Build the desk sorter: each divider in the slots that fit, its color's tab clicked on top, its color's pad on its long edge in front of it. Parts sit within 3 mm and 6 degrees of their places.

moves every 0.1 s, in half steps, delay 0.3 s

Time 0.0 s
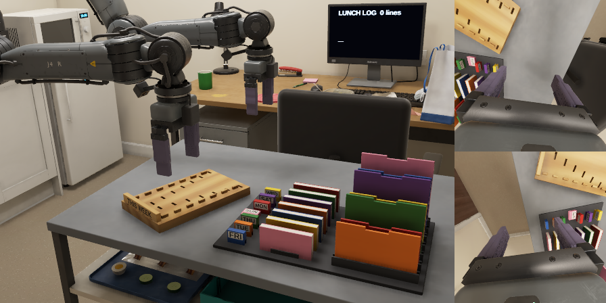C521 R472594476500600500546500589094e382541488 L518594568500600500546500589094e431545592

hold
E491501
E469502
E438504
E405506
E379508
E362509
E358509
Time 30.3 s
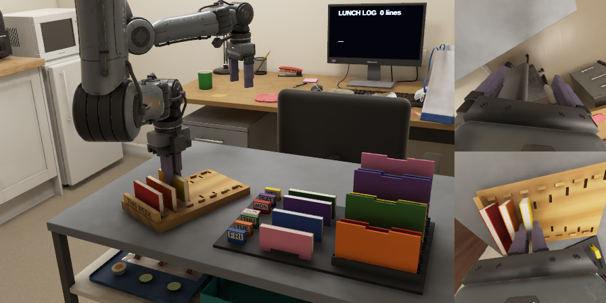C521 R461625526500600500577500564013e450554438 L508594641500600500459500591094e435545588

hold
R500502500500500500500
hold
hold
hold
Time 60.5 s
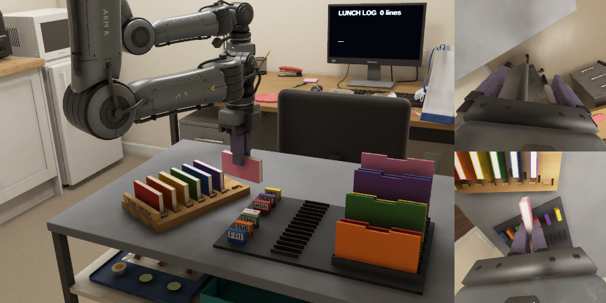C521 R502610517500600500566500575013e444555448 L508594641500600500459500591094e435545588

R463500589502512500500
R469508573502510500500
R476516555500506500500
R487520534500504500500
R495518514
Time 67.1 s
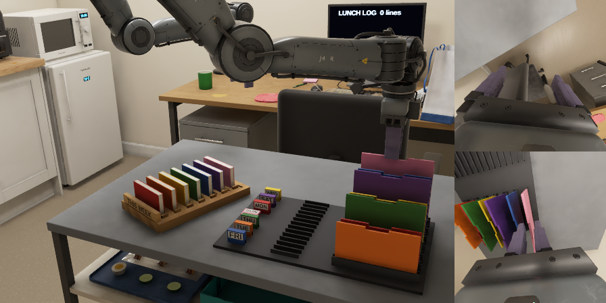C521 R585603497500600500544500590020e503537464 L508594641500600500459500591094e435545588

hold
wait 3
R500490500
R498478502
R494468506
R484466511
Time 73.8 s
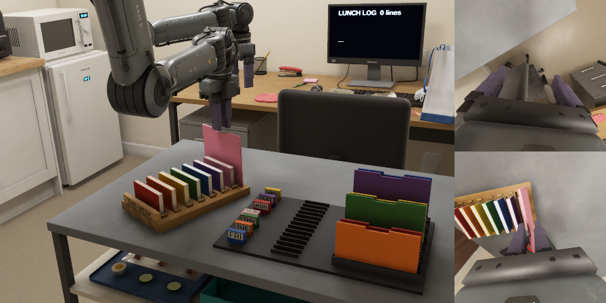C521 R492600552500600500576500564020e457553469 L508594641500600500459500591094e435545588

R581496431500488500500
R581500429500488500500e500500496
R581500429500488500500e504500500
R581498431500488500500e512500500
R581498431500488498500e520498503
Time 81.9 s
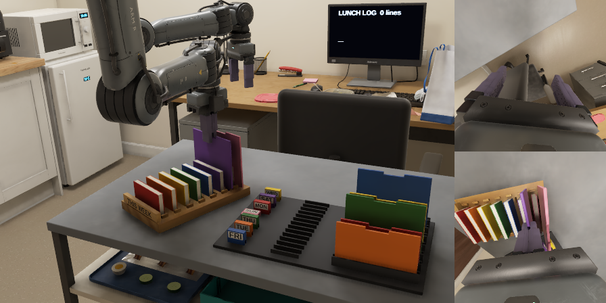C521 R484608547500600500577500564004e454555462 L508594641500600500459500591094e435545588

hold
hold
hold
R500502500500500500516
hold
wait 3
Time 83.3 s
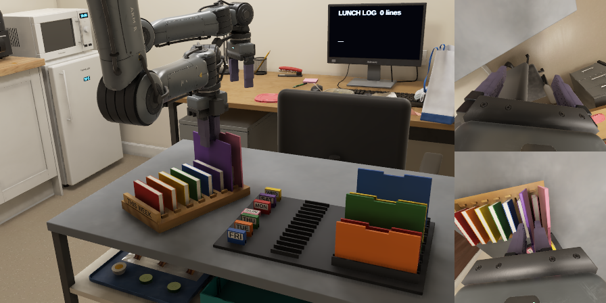C521 R484610547500600501577500564020e454555462 L508594641500600500459500591094e435545588

R500474500
R504464496
R511458486
R527464469498496500500
R544476450498492500500
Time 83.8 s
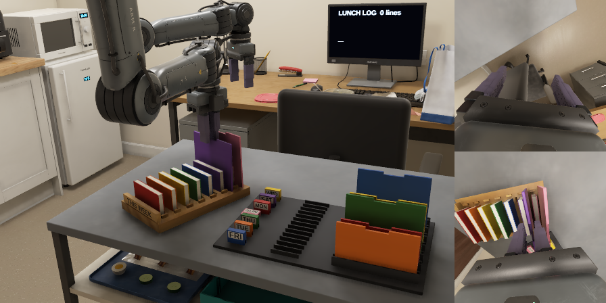C521 R484606547500600501577499564020e454555462 L508594641500600500459500591094e435545588

R559488432500490500500e477500481
R567494423500488500500
R575498425500488500500
R581498433498488500500
R588498443498488500500
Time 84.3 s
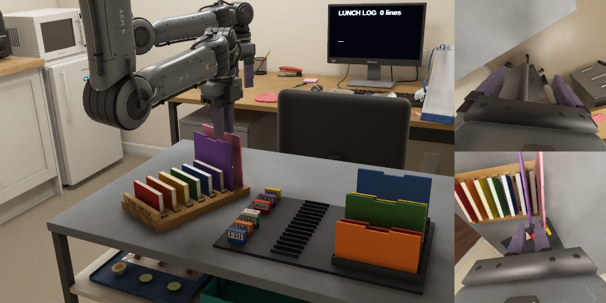C521 R495599535500600501573500569020e449555459 L508594641500600500459500591094e435545588

R596500452500488500500
R600500454500488498500
R598498454500488498500
R598500454500488500500
R598500456498488500500
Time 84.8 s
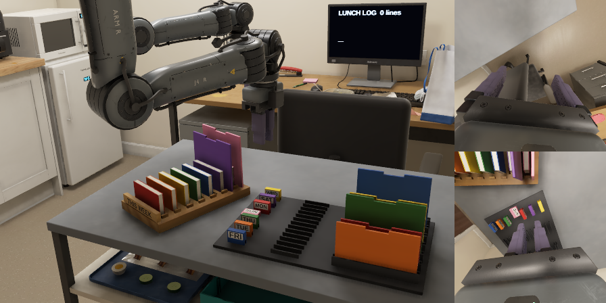C521 R519599518499600500564500577020e450555461 L508594641500600500459500591094e435545588

R598500454498488498500
R596502452500488498500
R596504452500488500500
R598504454500488500500
R596506456500488498500
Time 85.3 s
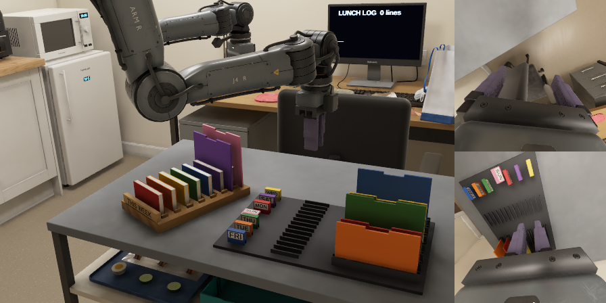C521 R546599505500600500555500584020e465553466 L508594641500600500459500591094e435545588

R588508457500490498500
R571512463500494500500
R557514472500496498500
R535514481
R518514491
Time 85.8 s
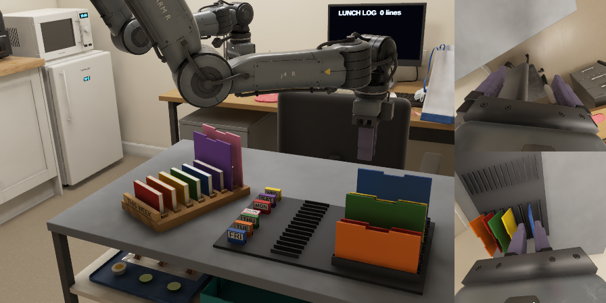C521 R571601493499600500545500589020e486547465 L508594641500600500459500591094e435545588

R506510496
hold
hold
hold
hold
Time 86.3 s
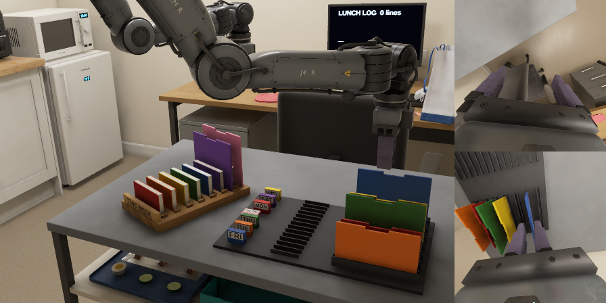C521 R578605489500600500544500590020e494543462 L508594641500600500459500591094e435545588

R506508498
R512518496
R514528495e526486489
R510536494500500500480e525486487
R506532494e516492493
R500524500e506496496
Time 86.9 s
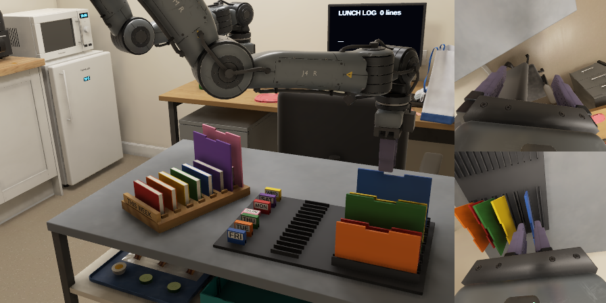C521 R580606489500600500544500590020e496543461 L508594641500600500459500591094e435545588

R500512500e502498500
Re502500500
hold
hold
hold
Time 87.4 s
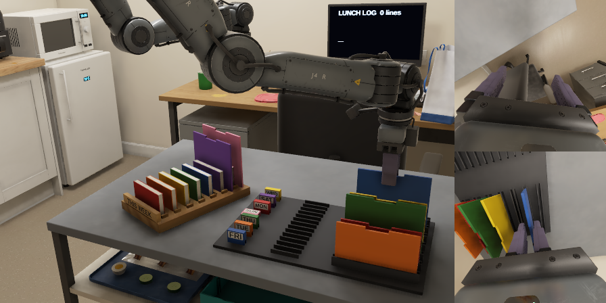C521 R581614488500600500544500590010e499540459 L508594641500600500459500591094e435545588

hold
R500486500
R498474502
R490468506
R476468511
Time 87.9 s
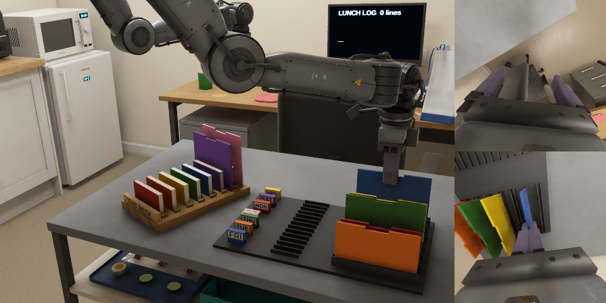C521 R581613488500600500544500590004e500541459 L508594641500600500459500591094e435545588

R451472522
R429476533
R410480541
R402480542
R398480542
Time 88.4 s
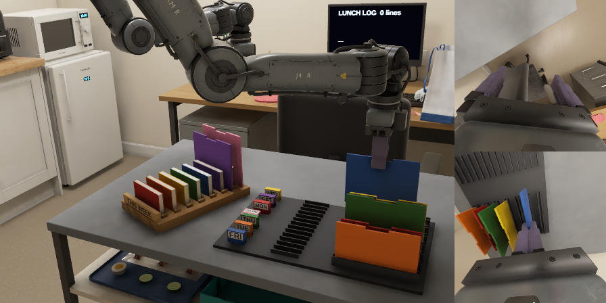C521 R573605492501600500544499590004e492545461 L508594641500600500459500591094e435545588

R398480540
R396480538500506502500
R396478538498512502500
R396478538498514502500
R397480536500516500500
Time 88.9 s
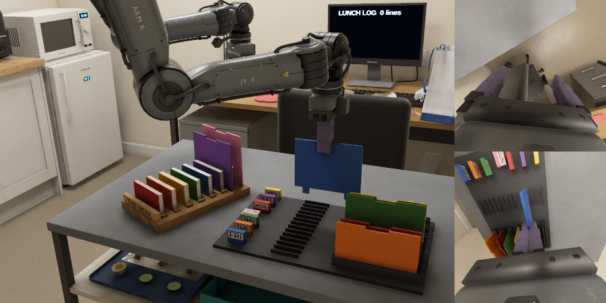C521 R546599503501600500545499589004e468552466 L508594641500600500459500591094e435545588

R396480538502518500500e432500487
R396480542500518502500e441498486
R400480548500516502500e455498482
R402484550500516500500e467500479
R404486556500518500500
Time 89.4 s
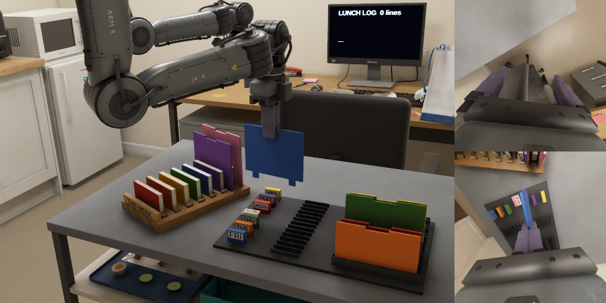C521 R517593513500600500558500581004e448554463 L508594641500600500459500591094e435545588

R410490563500518500500
R415496569500516500500
R421502569500516502500
R438510562500512502500
R454518550500508500500
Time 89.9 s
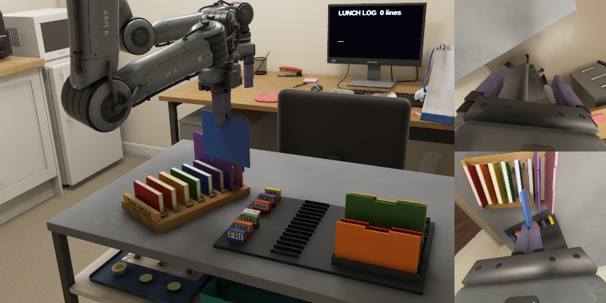C521 R491589529501600500571500571004e441554458 L508594641500600500459500591094e435545588

R473520529
R487520514502502500500
hold
R502504502500500500500
hold
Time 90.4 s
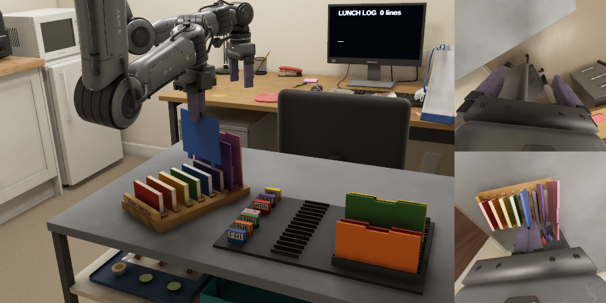C521 R477593541500600499576500565004e445555460 L508594641500600500459500591094e435545588

hold
hold
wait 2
R500512500
R500526498
R500544498
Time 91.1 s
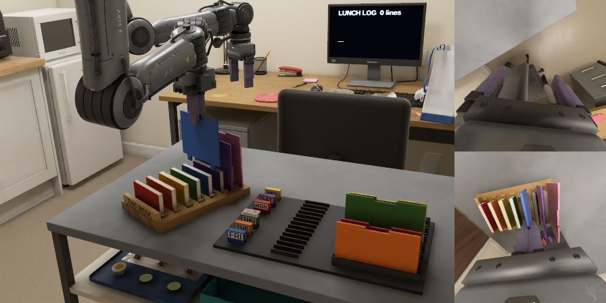C521 R477594542500600500577500564004e446555460 L508594641500600500459500591094e435545588

R500558498
R500554500
R500540500
R500526500
R500520500
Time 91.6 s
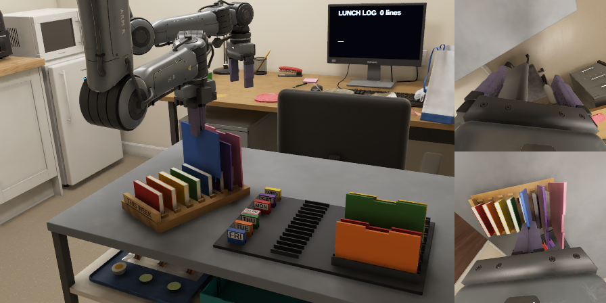C521 R477603542500600499576500564004e449555458 L508594641500600500459500591094e435545588

R500518500
R500518500
R500514500
R500508500
hold
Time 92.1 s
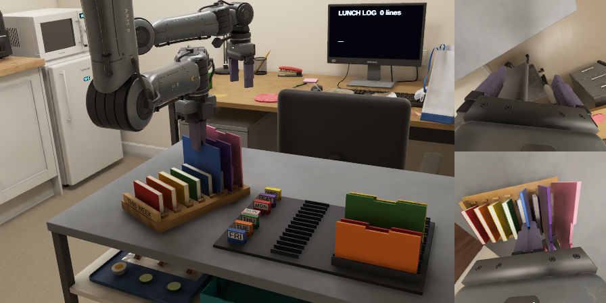C521 R477611542500600500577500564004e451555456 L508594641500600500459500591094e435545588

R500500500
hold
hold
R500500500500500500516
hold
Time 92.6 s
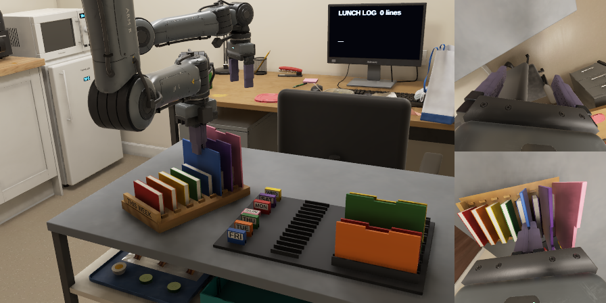C521 R477613542500600500576500564004e452555456 L508594641500600500459500591094e435545588

hold
hold
hold
hold
hold
hold
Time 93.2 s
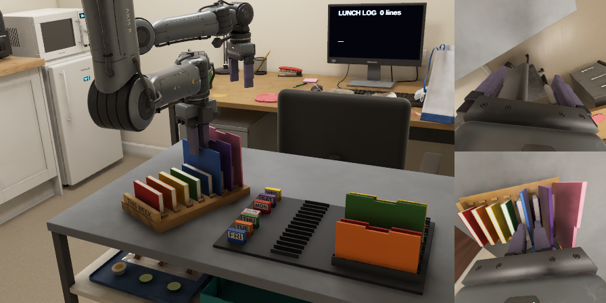C521 R477613542500600500576500564020e452555456 L508594641500600500459500591094e435545588

R500488500
R502474498
R504464494
R513460484e480498501
R531468465500496500500e474498493
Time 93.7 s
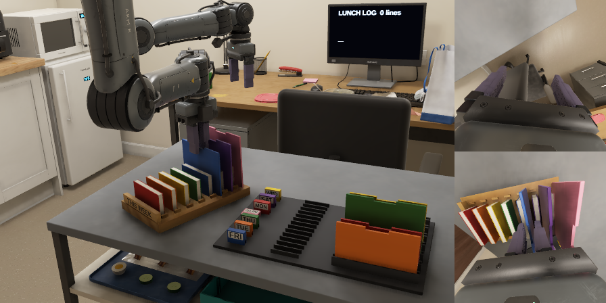C521 R477611542500600500576500564020e452555456 L508594641500600500459500591094e435545588

R550478446500492500500e473500485
R565488428498490500500e473500481
R573492423498488500500e474498487
R577496423500488500500e478496495
R581498423500488500500e484498505
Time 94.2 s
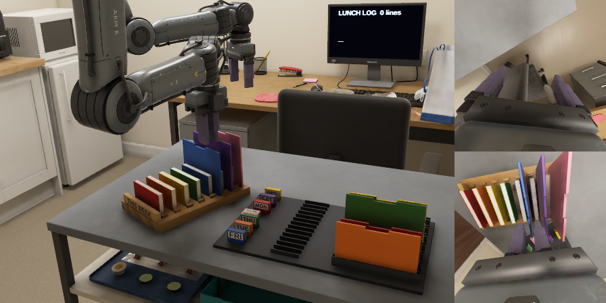C521 R486603532500600500574500567020e446555454 L508594641500600500459500591094e435545588

R585500425500488498500e495500516
R587498427500488498500e507500522
R587498431498488500500
R589498431498488500500
R591498433500488500500
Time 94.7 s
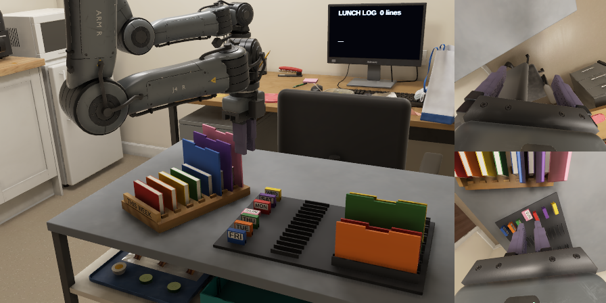C521 R508603511500600500566500575020e440554455 L508594641500600500459500591094e435545588

R591498433500488498500
R591500435498488498500
R591500433498488500500
R591498433500488500500
R589500431500488498500
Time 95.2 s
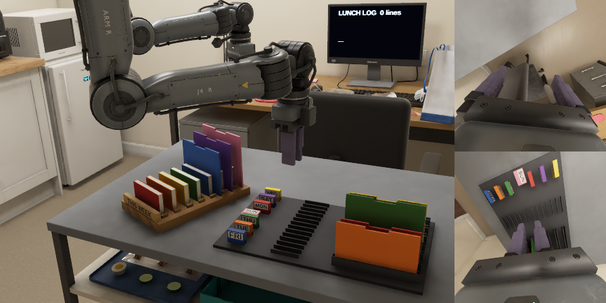C521 R532602492500600500556500583020e449555462 L508594641500600500459500591094e435545588

R585502431500490498500
R581506433500490500500
R568512445498492500500
R552518458
R529520473500498498500
